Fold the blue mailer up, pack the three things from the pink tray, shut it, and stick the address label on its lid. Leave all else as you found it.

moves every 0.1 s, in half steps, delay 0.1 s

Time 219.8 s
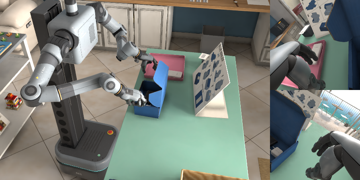C540 R498757527510597520599491492044t516517624i526577625m506577624r487540567e381714498 L523775630511599505410512458054t517489624i527418625m506418625r487459567e471745704

L577512573505448496500e512502484
L580512561503446495500e523506467
L574508540503452495500e516524444
L563506524502460497500e489550411
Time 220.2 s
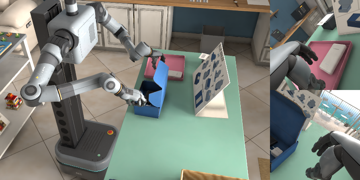C540 R498757527510597520599491492044t516517624i526577625m506577624r487540567e381714498 L540778647511599512432516429054t517489624i527418625m506418625r487459567e473745701

L555508517503462499500e485550395
L563512520503456499500e505528385
L576512518504450498500e531502381
L553512509503464499500e530490417
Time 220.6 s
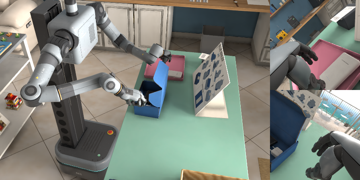C540 R498757527510597520599491492044t516517624i526577625m506577624r487540567e381714498 L553779652507598516458518411054t517489624i527418625m506418625r487459567e473753680

L522506499e514494466
hold
L497496501501500498500
hold
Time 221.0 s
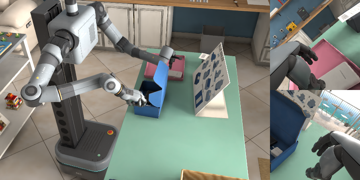C540 R498757527510597520599491492044t516517624i526577625m506577624r487540567e381714498 L560781653505598518473519406054t517489624i527418625m506418625r487459567e477752669

L501502498t500502500i500498500m500498500
L501516498492500502500t500507500i501493500m500493500
L499534502483502504500t500513500i501488500m500487500
L499542506479502504500i501489500
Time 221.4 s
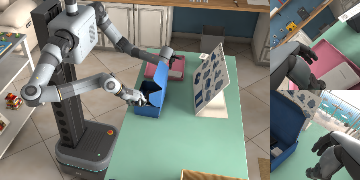C540 R498757527510597520599491492044t516517624i526577625m506577624r487540567e381714498 L560782653504599516473517405059t517491624i527415625m506415625r487459567e476752669

L499544506480500506500
L500542504485500505500
L502538501490500501500
L500536500
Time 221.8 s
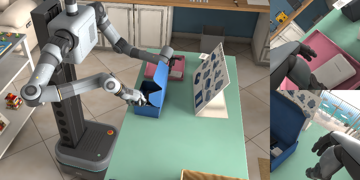C540 R498757527510597520599491492044t516517624i526577625m506577624r487540567e381714498 L560791654500600503472503404081t517502624i528405625m506405625r487459567e473754670

L500532500497500501500
L500528500
L500524500
L499514502
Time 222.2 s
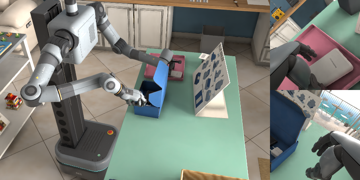C540 R498757527510597520599491492044t516517624i526577625m506577624r487540567e381714498 L560798653500600500472500404081t517502624i528404625m506405625r487459567e472754669

L500506500
hold
hold
Lt500496500i500503500m500505501
